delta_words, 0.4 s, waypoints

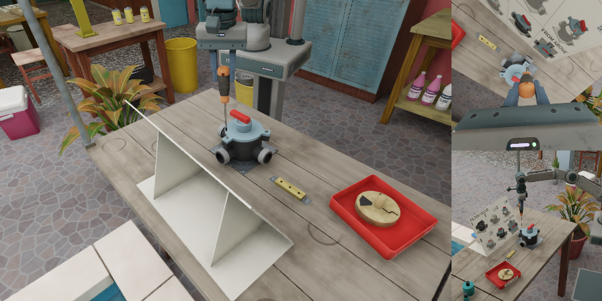R -14 292 634, 0 100 1, -100 0 9, 30. Camera 581, -2 65 76, 100 3 0

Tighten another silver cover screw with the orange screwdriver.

R right 1 up 1 near 1 ccw 38 close 10
